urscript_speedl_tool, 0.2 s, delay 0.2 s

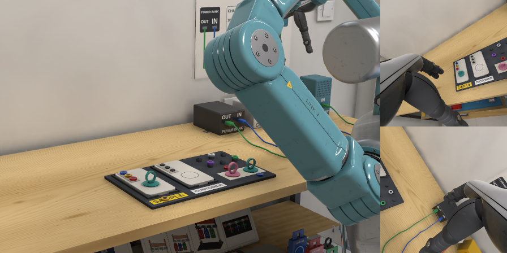R 259 225 1548, 0 100 0, -86 0 52, 96, tips 15 -12 123, 21 106 124, 4 106 125. L 128 206 1151, 0 100 0, 86 0 -52, 96, tips 15 12 123, 21 -106 124, 4 -106 125. Base. Camera 1373, 0 28 96, 100 -2 0

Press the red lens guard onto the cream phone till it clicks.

speedl(in_tool([0.000, 0.000, 0.000, 0.00, 0.00, 0.00]), a=5) # right
rq_move(32) # right
set_thumb([0.000, 0.000, 0.000]) # right
set_index([-0.021, 0.000, 0.000]) # right
set_middle([0.003, -0.207, -0.083]) # right
speedl(in_tool([0.000, 0.000, 0.000, 0.00, 0.00, 0.00]), a=5) # left
rq_move(0) # left
set_thumb([0.000, 0.000, 0.000]) # left
set_index([0.000, 0.000, 0.000]) # left
set_middle([0.000, 0.000, 0.000]) # left
set_base([0.000, 0.000, 0.00])
